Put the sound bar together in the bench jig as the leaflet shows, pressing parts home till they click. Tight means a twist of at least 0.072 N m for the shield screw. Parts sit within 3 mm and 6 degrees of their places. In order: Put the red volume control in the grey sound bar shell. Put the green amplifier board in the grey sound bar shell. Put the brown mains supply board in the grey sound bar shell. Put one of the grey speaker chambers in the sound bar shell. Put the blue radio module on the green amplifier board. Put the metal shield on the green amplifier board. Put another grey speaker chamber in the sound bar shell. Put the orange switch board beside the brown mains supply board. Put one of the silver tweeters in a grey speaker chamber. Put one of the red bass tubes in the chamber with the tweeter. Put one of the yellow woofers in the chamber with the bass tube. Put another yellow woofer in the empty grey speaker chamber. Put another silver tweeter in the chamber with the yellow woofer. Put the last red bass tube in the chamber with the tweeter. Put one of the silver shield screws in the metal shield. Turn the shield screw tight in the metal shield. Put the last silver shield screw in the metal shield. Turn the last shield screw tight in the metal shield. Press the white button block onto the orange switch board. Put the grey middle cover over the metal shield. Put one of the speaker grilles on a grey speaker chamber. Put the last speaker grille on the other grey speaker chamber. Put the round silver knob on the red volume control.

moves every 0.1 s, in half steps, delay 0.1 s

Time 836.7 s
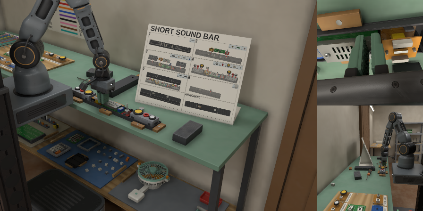C528 R445666574500600501416500555008e412538568

hold
hold
hold
hold
R503500498500476500500
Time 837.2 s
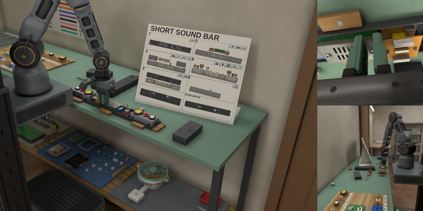C528 R445666573500600501417500555012e412538568

R505500493500448500500
R508500494500418500500
R513500494500396500500
R516500498500384500500
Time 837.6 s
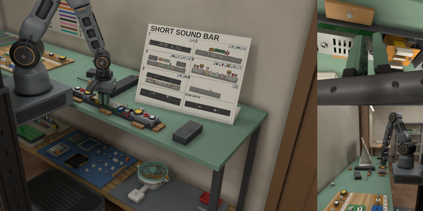C528 R446666573500600501403500523012e412538568

R517500502500382500500
R515500506499382498500
R513500510500380500500
R510500513500380500500
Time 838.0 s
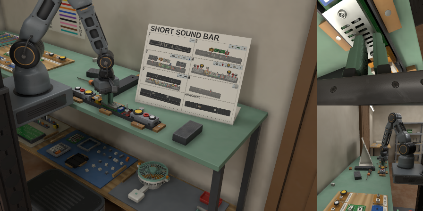C528 R450666573500600500419500441012e414539568

R507500515500382500500
R502500516500382500500
R498500517500382500500
R494500515500382500500
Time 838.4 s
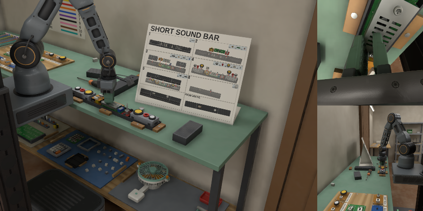C528 R451666576500600500505500400012e414540569

R492498512500384500500
R492498506500406500500
R492500503500432500497
R496500501500464500500
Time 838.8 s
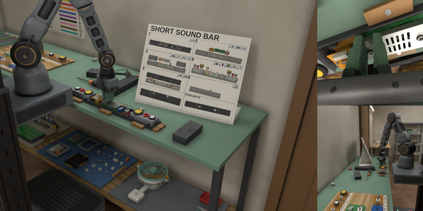C528 R450666578501600500568500427012e414539571

hold
R504500499500498500497
R504500499500500500500
hold
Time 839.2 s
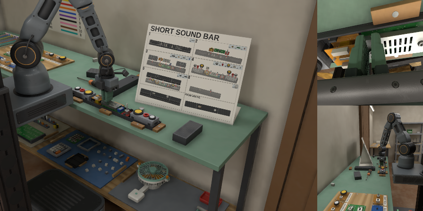C528 R449666579500600500579500439008e413539571

R504500499500506500500
R506500498500524500500
R506500495499550498500
R508500491499582498500
R508500488499608498500
